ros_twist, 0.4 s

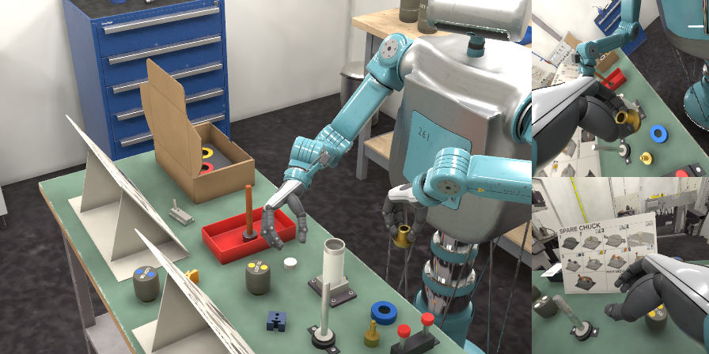R 553 20 181, 15 76 -63, 98 -19 1, 36, tips 15 21 124, 21 72 126, 4 72 125. L 386 188 249, -1 1 -100, -10 100 1, 18, tips 15 -28 124, 22 -62 125, 5 -61 125. Base. Camera 1166 971 1049, -43 -73 -53, -86 51 -1

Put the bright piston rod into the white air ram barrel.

right_twist: {linear: {x: -0.003, y: 0.204, z: -0.016}, angular: {x: 0.07, y: 0.00, z: 0.22}}
right_gripper: {position: 0.036}
right_thumb: {thumb_x: 0.000, thumb_y: 0.000, thumb_z: 0.000}
right_index: {index_x: 0.000, index_y: 0.000, index_z: 0.000}
right_middle: {middle_x: 0.000, middle_y: 0.000, middle_z: 0.000}
left_twist: {linear: {x: 0.000, y: 0.000, z: 0.000}, angular: {x: 0.00, y: 0.00, z: 0.00}}
left_gripper: {position: 0.004}
left_thumb: {thumb_x: 0.000, thumb_y: 0.000, thumb_z: 0.000}
left_index: {index_x: 0.000, index_y: 0.000, index_z: 0.000}
left_middle: {middle_x: 0.000, middle_y: 0.000, middle_z: 0.000}
cmd_vel: {linear: {x: 0.000, y: 0.000}, angular: {z: 0.000}}
